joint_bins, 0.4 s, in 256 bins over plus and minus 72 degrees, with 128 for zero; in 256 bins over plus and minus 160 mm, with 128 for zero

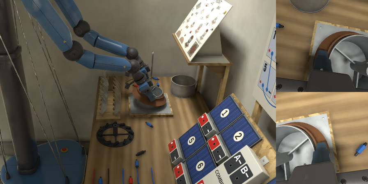R joints -15 23 53 -11 -46 21, 653 -96 102, 51 -1 -86, -1 -100 0, 0. L joints -16 24 51 -13 -46 22, 657 82 106, 52 1 -86, 0 -100 -1, 0. Torso joints 803. Base. Camera 446 -1428 893, 8 87 -49, 100 -7 4

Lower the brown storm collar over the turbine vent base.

128 134 107 122 143 134 0 128 135 105 122 144 134 0 127 128 128 128
